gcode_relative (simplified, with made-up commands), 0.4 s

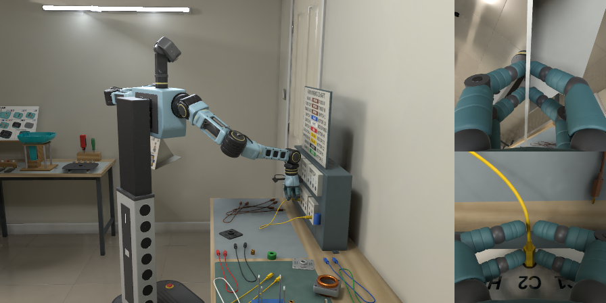R 440 -531 89, 4 -3 -100, 58 82 0, 6, tips 19 -11 109, 19 11 108, -19 12 108, -19 -13 108. L 248 518 360, -25 0 -97, 97 0 -25, 0, tips 18 4 129, 19 -8 129, -19 -9 130, -19 3 129. Base. Camera -912 -1789 713, 60 78 -21, 79 -61 1

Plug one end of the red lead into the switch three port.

T1 G91 G1 X-39.5 Y25.9 Z27.0 A0.0 B0.0 C0.0 S26.5
T1 M100 (thumb) 0.0 -7.0 -0.2
T1 M100 (index) 0.0 6.4 0.1
T1 M100 (middle) 0.0 6.0 0.1
T1 M100 (ring) 0.0 -6.4 -0.2
T2 G91 G1 X-0.3 Y0.3 Z-0.1
